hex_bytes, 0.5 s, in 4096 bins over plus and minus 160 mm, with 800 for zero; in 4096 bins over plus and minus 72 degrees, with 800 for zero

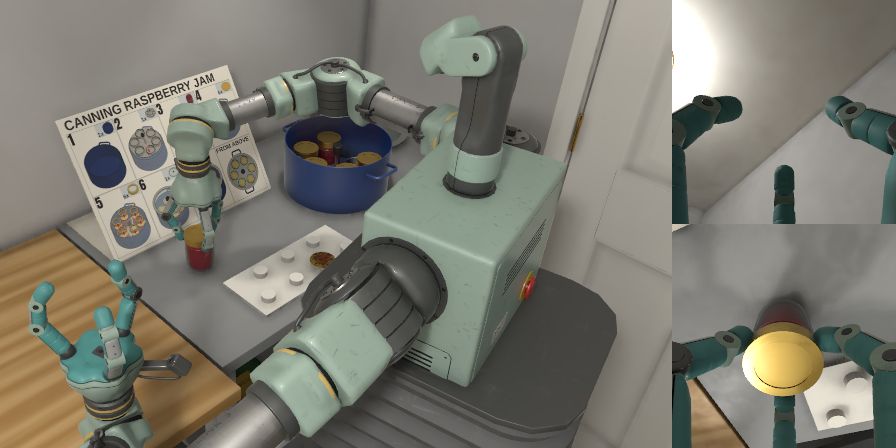R -221 847 1120, 0 100 1, 100 0 -3, 52, tips 0 -34 147, 29 17 146, -29 18 146. L -241 532 587, 0 -100 0, 43 0 90, 72, tips 0 43 147, 38 -22 147, -39 -22 147. Base. Camera 926, 3 58 81, 100 -6 0

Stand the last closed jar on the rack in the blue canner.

A1E9B540B7FA7FD775BD88008008008008008008008008008047FB8008008008007E8800800800800800800800800800800800800
